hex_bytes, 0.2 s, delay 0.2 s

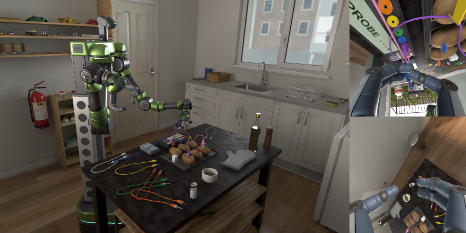R -185 283 946, 53 75 -39, -82 58 -1, 34, tips 0 -26 129, 12 25 131, -12 25 131. L 29 667 1643, -50 79 -36, 39 -17 -91, 0, tips 0 7 128, 12 2 127, -12 -12 131. Base. Camera 1549, 1 32 95, 100 -2 0

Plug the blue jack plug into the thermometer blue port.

800800800800800800BC78008008008008008008008008008077FE80B80F80B7F9FFF80081380F8008008008007FE7FF800800800
